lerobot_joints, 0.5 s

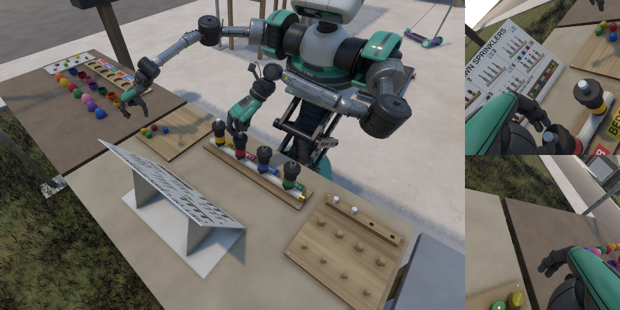R joints 113 49 -111 59 -111 64 -116, 691 -473 106, 0 -1 -100, 69 -72 1, 59, tips 15 10 125, 24 84 126, 7 84 125, -10 40 66, -22 39 59. L joints 98 27 -76 105 60 -80 53, 533 -33 163, 0 0 -100, -92 40 0, 22, tips 15 -28 124, 24 -65 125, 7 -65 125, -10 -41 61, -22 -40 55. Torso joints 180. Base. Camera 991 375 699, -48 -48 -73, -67 74 -3
{"right_j1.pos": 113.3, "right_j2.pos": 49.0, "right_j3.pos": -110.7, "right_j4.pos": 59.4, "right_j5.pos": -111.1, "right_j6.pos": 64.1, "right_j7.pos": -115.6, "right_grip.pos": 62, "right_thumb_x.pos": 15.3, "right_thumb_y.pos": 9.6, "right_thumb_z.pos": 124.7, "right_index_x.pos": 23.8, "right_index_y.pos": 83.7, "right_index_z.pos": 125.6, "right_middle_x.pos": 6.7, "right_middle_y.pos": 83.9, "right_middle_z.pos": 125.1, "right_ring_x.pos": -10.0, "right_ring_y.pos": 40.5, "right_ring_z.pos": 65.9, "right_little_x.pos": -21.6, "right_little_y.pos": 39.4, "right_little_z.pos": 59.4, "left_j1.pos": 97.8, "left_j2.pos": 27.0, "left_j3.pos": -75.9, "left_j4.pos": 104.6, "left_j5.pos": 60.1, "left_j6.pos": -80.0, "left_j7.pos": 52.7, "left_grip.pos": 23, "left_thumb_x.pos": 14.9, "left_thumb_y.pos": -27.5, "left_thumb_z.pos": 124.4, "left_index_x.pos": 24.0, "left_index_y.pos": -64.7, "left_index_z.pos": 125.2, "left_middle_x.pos": 6.7, "left_middle_y.pos": -65.2, "left_middle_z.pos": 125.3, "left_ring_x.pos": -10.0, "left_ring_y.pos": -40.8, "left_ring_z.pos": 61.0, "left_little_x.pos": -21.6, "left_little_y.pos": -40.1, "left_little_z.pos": 55.3, "t1.pos": 179.6, "forward.pos": 0.0, "left.pos": 0.0, "turn_left.pos": 0.0}

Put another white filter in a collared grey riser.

{"right_j1.pos": 113.4, "right_j2.pos": 49.0, "right_j3.pos": -110.7, "right_j4.pos": 59.5, "right_j5.pos": -111.2, "right_j6.pos": 64.2, "right_j7.pos": -115.5, "right_grip.pos": 62, "right_thumb_x.pos": 15.6, "right_thumb_y.pos": 9.2, "right_thumb_z.pos": 124.6, "right_index_x.pos": 24.1, "right_index_y.pos": 84.0, "right_index_z.pos": 125.6, "right_middle_x.pos": 6.7, "right_middle_y.pos": 83.9, "right_middle_z.pos": 125.0, "right_ring_x.pos": -10.0, "right_ring_y.pos": 40.5, "right_ring_z.pos": 65.9, "right_little_x.pos": -21.6, "right_little_y.pos": 39.5, "right_little_z.pos": 59.3, "left_j1.pos": 101.2, "left_j2.pos": 32.1, "left_j3.pos": -73.2, "left_j4.pos": 108.0, "left_j5.pos": 64.1, "left_j6.pos": -84.4, "left_j7.pos": 54.2, "left_grip.pos": 33, "left_thumb_x.pos": 14.9, "left_thumb_y.pos": -22.9, "left_thumb_z.pos": 124.3, "left_index_x.pos": 24.0, "left_index_y.pos": -70.1, "left_index_z.pos": 125.3, "left_middle_x.pos": 6.7, "left_middle_y.pos": -70.3, "left_middle_z.pos": 125.4, "left_ring_x.pos": -9.9, "left_ring_y.pos": -40.0, "left_ring_z.pos": 65.7, "left_little_x.pos": -21.4, "left_little_y.pos": -40.2, "left_little_z.pos": 57.6, "t1.pos": 179.7, "forward.pos": 0.0, "left.pos": 0.0, "turn_left.pos": 0.0}
